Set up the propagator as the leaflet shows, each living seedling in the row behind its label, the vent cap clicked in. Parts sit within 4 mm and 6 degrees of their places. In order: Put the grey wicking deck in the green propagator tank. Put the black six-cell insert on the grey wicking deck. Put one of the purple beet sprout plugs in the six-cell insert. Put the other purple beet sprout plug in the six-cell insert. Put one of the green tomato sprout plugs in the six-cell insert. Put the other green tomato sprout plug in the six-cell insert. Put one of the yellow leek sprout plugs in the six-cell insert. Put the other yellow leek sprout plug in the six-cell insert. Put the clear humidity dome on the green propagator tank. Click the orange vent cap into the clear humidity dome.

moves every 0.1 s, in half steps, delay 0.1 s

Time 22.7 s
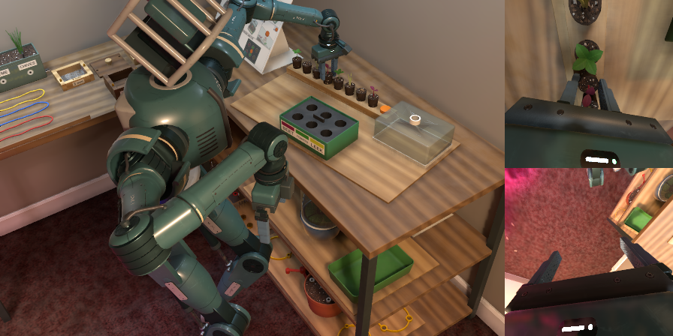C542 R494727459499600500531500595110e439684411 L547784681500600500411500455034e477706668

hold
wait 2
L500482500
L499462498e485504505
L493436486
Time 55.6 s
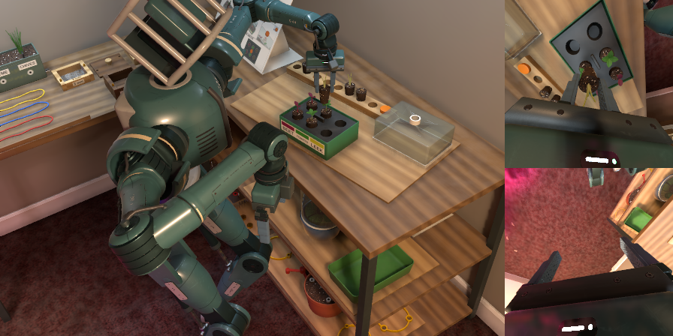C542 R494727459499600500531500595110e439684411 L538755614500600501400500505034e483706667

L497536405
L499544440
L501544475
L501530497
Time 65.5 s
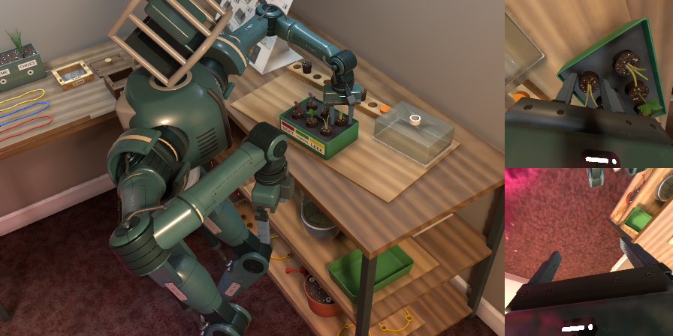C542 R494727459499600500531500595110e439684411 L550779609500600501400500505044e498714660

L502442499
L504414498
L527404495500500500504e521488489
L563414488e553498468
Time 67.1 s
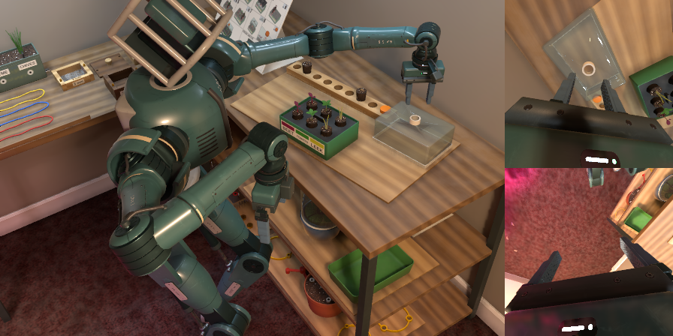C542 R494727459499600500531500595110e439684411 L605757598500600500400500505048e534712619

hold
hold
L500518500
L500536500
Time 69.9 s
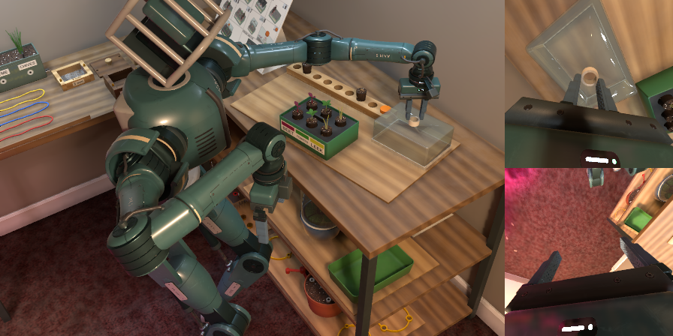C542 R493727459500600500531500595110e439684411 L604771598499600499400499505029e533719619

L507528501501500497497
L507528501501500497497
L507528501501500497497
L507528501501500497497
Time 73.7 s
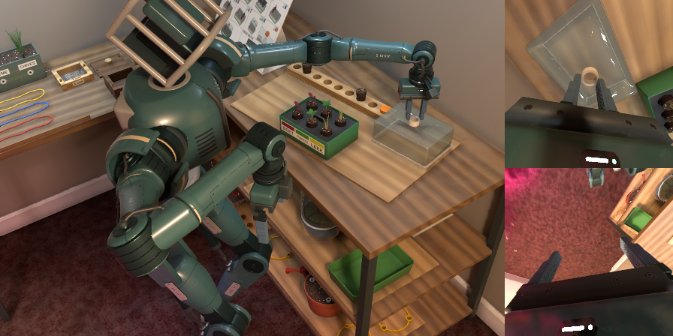C542 R494727459499600500531500595110e439684411 L604771598499600499400499505029e533719619

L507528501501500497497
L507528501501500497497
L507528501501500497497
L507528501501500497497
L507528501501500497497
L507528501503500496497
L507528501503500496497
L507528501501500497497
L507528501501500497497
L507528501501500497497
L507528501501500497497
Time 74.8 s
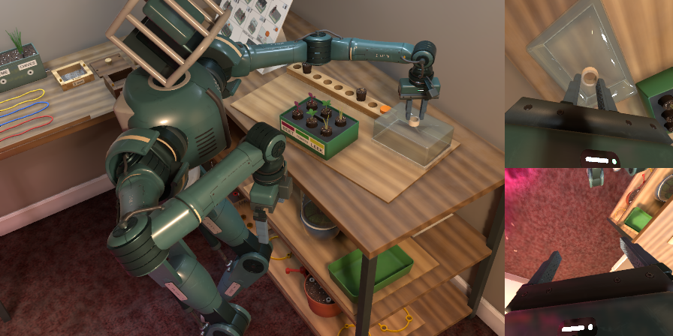C542 R494727459499600500531500595110e439684411 L604771598499600499400499505029e533719619

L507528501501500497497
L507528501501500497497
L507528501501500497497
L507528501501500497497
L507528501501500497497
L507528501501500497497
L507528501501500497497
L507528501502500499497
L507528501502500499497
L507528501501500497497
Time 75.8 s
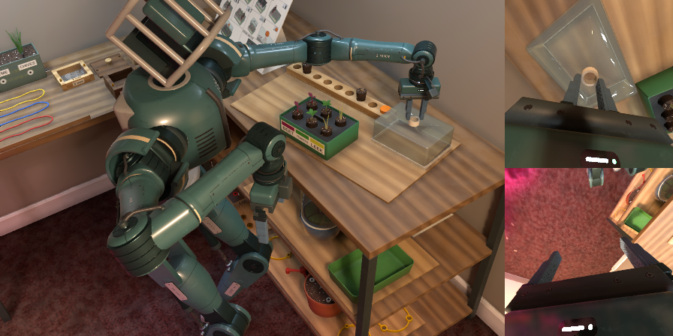C542 R494727459499600500531500595110e439684411 L604771598499600499400499504029e533719619

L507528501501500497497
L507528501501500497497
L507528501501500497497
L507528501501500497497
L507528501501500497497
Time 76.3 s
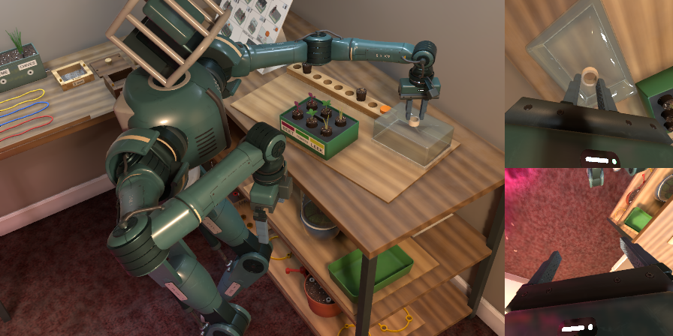C542 R494727459499600500531500595110e439684411 L604771598499600499400499504029e533719619

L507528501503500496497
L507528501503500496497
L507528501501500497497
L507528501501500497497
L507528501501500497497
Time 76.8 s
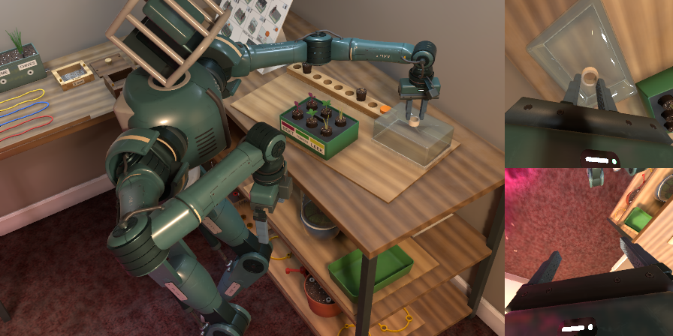C542 R494727459499600500531500595110e439684411 L604771598499600499400499504029e533719619

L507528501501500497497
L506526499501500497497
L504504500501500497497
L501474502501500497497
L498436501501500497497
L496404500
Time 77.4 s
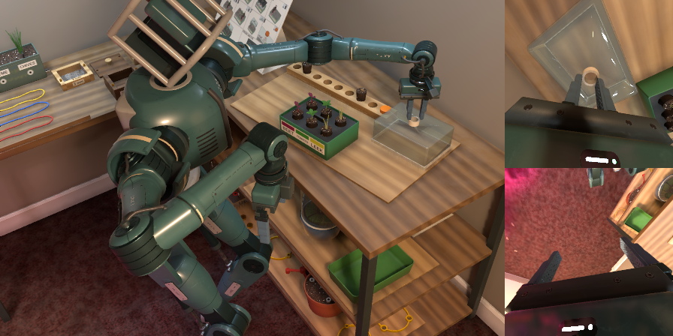C542 R494727459499600500531500595110e439684411 L605770598499600500400499505026e533718620

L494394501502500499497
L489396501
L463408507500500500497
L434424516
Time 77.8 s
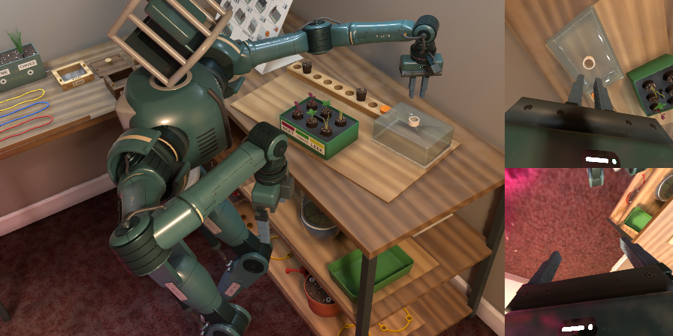C542 R494727459499600500531500595110e439684411 L603749599500600501400500504020e533709621

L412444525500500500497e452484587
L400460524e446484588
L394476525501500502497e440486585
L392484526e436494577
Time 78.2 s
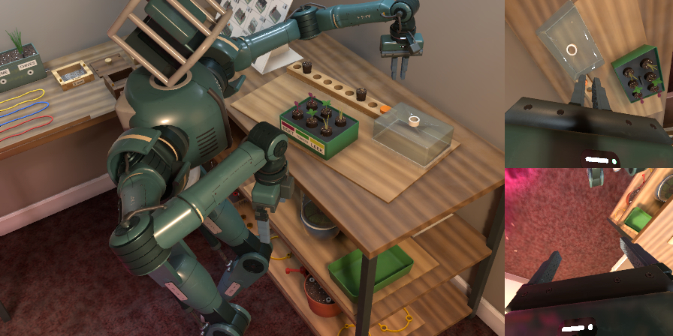C542 R494727459499600500531500595110e439684411 L587736602501600500400501505014e524705637

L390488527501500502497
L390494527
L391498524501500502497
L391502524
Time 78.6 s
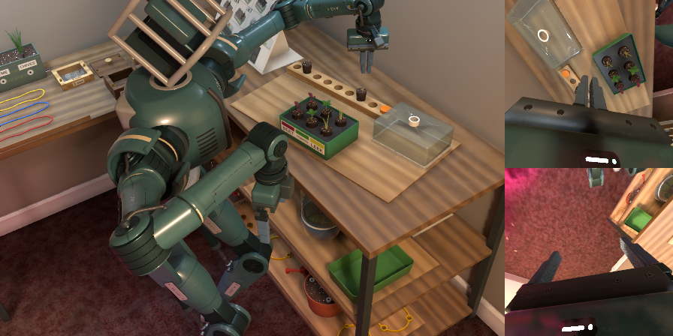C542 R494727459499600500531500595110e439684411 L564732607502600501400502505005e510705652

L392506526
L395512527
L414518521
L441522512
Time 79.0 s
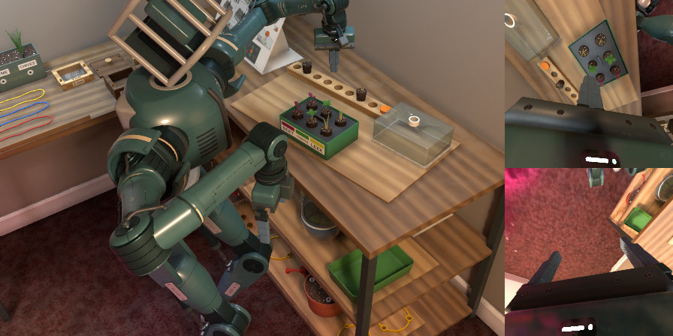C542 R494727459499600500531500595110e439684411 L542733612502600502400502505000e494706663

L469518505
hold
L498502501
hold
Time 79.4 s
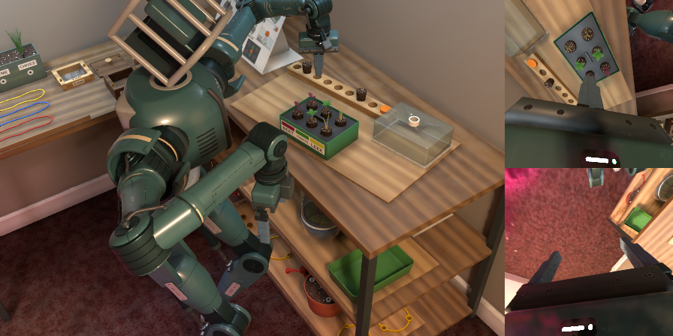C542 R494727459499600500531500595110e439684411 L533736614501600502400501505000e486706666

L502500499500500500540
L518506495500500500540
L540512491500500500540
L570522482500500500535
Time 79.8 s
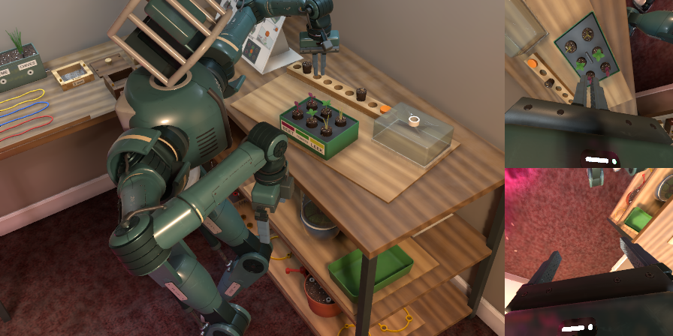C542 R494727459499600500531500595110e439684411 L535737614501600502400501505013e487706665

L596528476
L611534470
L616534468498500501500
L617536470e581508443
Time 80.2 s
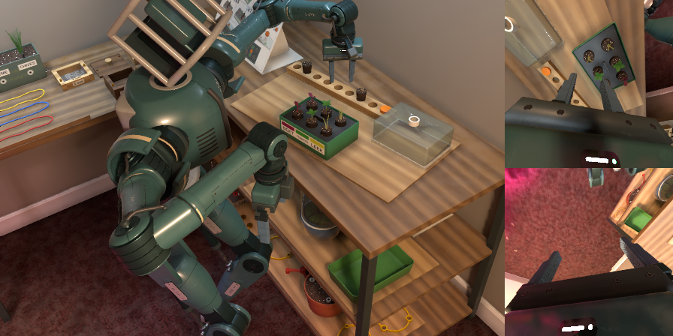C542 R494727459499600500531500595110e439684411 L553742609500600502400500504048e501708659

L620536470e577506436
L620534470e574506429
L619534469499500498500e570504422
L614532469e567502412
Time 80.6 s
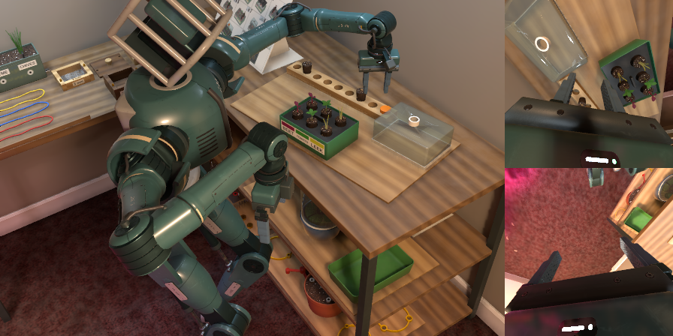C542 R494727459499600500531500595110e439684411 L578750604499600501400499504048e518709645

L611532470e563502403
L591526476e548504410
L566518484
L537508493
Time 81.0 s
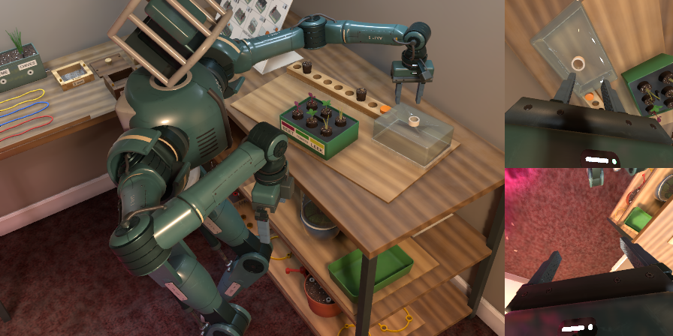C542 R494727459499600500531500595110e439684411 L599757598499600501400499504048e531710626

L514502497499500498500
hold
hold
L500518500
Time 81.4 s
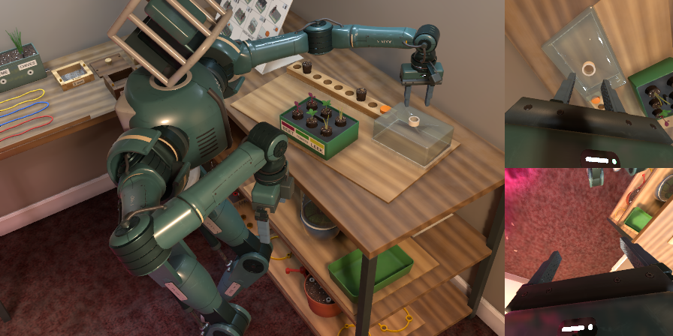C542 R494727459499600500531500595110e439684411 L604758597499600500400499505048e534710620

L500538500499500498500
L500556500
L502560499
L500550500
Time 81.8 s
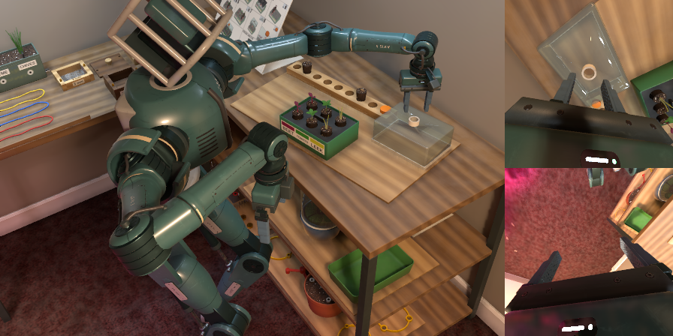C542 R494727459499600500531500595110e439684411 L604764597500600500400500504048e533713621

L500534500500500500497
L500524500499500498497
L500520500500500500497
L500512500500500500496
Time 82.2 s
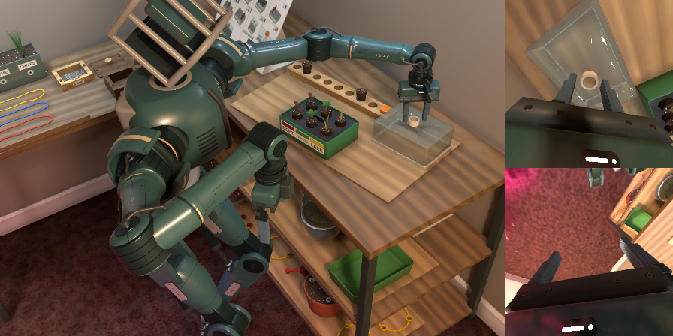C542 R494727459499600500531500595110e439684411 L604773597501600500400501505045e533716621

hold
hold
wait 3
L500500500500500500497
L500500500503500501500
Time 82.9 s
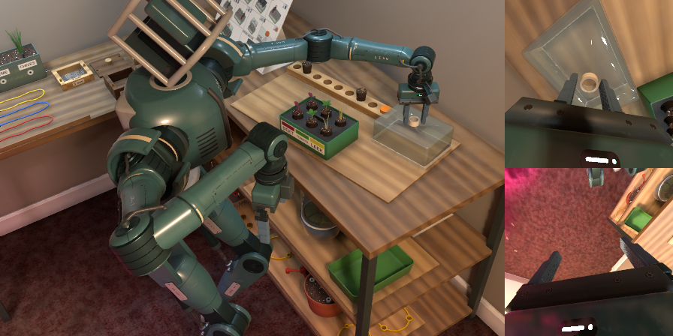C542 R494727459499600500531500595110e439684411 L604774597501600500400501505041e533717621

L500500500503500501497
L502500499500500500497
hold
L500500500500500500497
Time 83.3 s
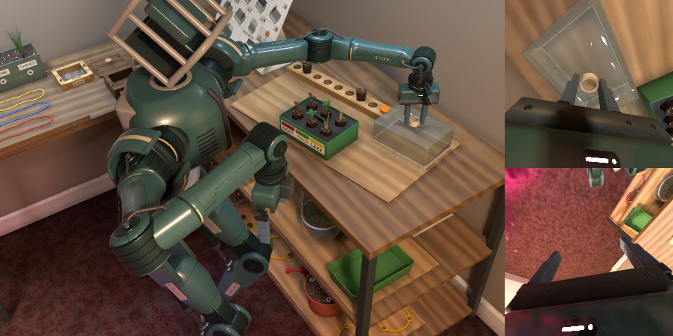C542 R494727459499600500531500595110e439684411 L604774597500600501400500505035e533717620

hold
L500500500500500500497
hold
L500500500500500500497
hold
L500498500500500500497
L500482500500500500497
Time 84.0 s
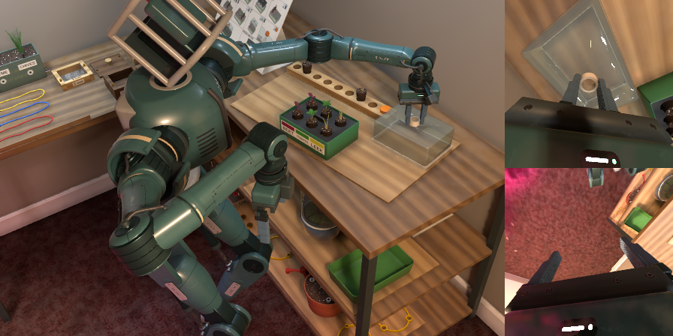C542 R494727459499600500531500595110e439684411 L604774597500600501400500505031e533717620

L500462500500500500497
L500434500500500500497
L498412501500500500497
L494396501500500500497
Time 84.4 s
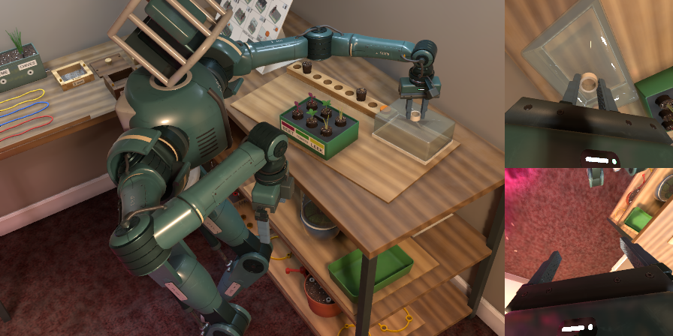C542 R494727459499600500531500595110e439684411 L604767597500600501400500505031e533714621

L484394504500500500497
L457408513500500500497
L430428520500500500497
L410448526501500502497
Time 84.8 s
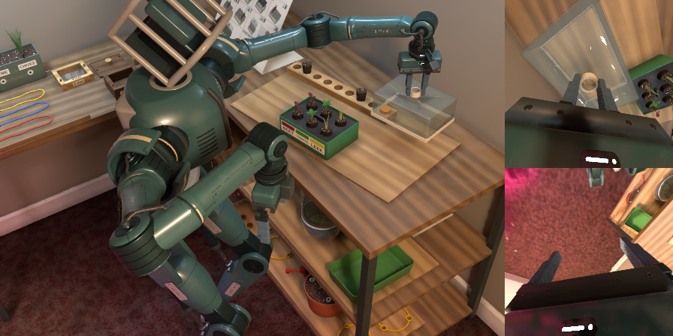C542 R494727459499600500531500595110e439684411 L600746598500600500400500505031e532706625

L399462527501500502497
L395474527501500502497
L393482528498500501497
L391490529499500503497
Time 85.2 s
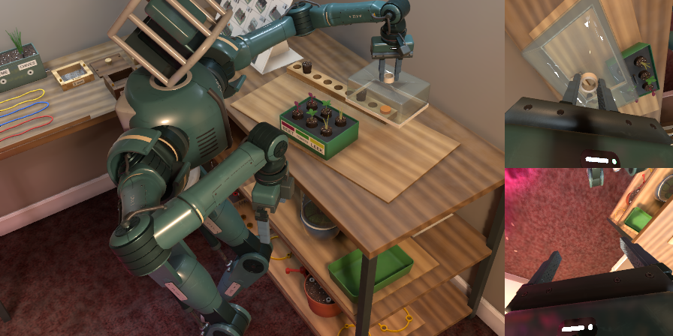C542 R494727459499600500531500595110e439684411 L580737603501600501400501505031e521705642

L391494529499500503497
L391498529501500502497
L391500529501500502497
L393506528499500503497
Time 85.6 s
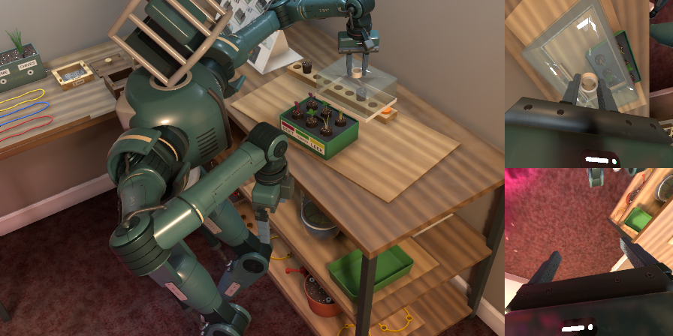C542 R494727459499600500531500595110e439684411 L558735609501600501400501505031e506706656

L398512525499500503497
L418518519499500503497
L446520512501500502497
L474514506
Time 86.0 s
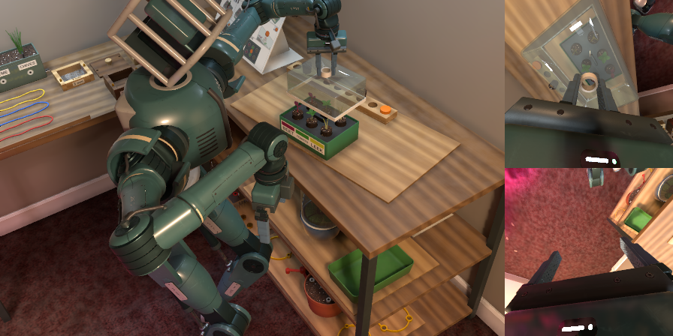C542 R494727459499600500531500595110e439684411 L537737614500600501400500505031e489706665

L492506502
L500502500498500501500
hold
L500500500
